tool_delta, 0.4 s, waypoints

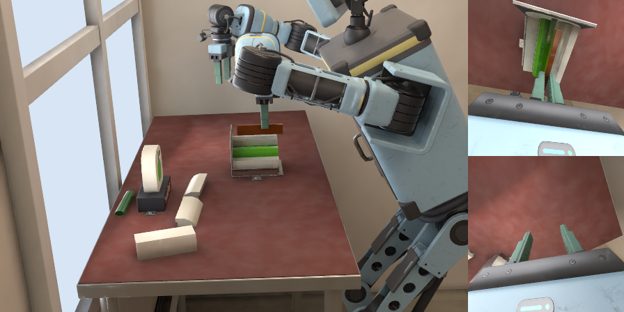R -59 489 2105, -1 100 -1, 41 1 91, 56. L 63 538 1726, 0 100 1, 2 -1 100, 8. Base. Camera 1556, -2 34 94, 100 5 0

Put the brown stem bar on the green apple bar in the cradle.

R500500501 L504496505501500499492 B500500500
